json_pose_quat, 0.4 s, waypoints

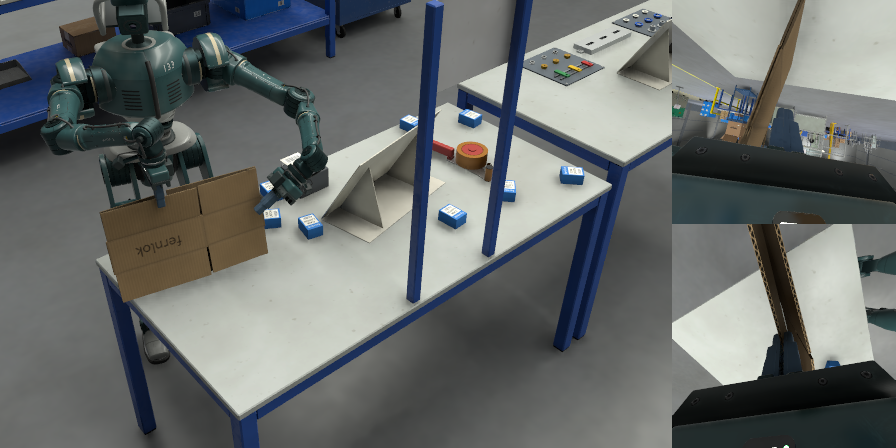R 574 -105 291, 1 0 -100, -100 -3 -1, 2. L 588 160 194, 2 -82 -57, 100 3 0, 0. Base. Camera 2273 -378 1468, -73 33 -60, 42 91 -1
{"right": {"position": [0.574, -0.105, 0.291], "rotation": [0.004, -0.717, 0.698, -0.003], "gripper": 0.002}, "left": {"position": [0.588, 0.160, 0.194], "rotation": [0.331, 0.617, 0.636, -0.324], "gripper": 0.000}, "base": [0.000, 0.000, 0.000]}

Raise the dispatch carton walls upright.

{"right": {"position": [0.574, -0.106, 0.292], "rotation": [0.008, -0.717, 0.698, -0.002], "gripper": 0.001}, "left": {"position": [0.586, 0.158, 0.194]}}
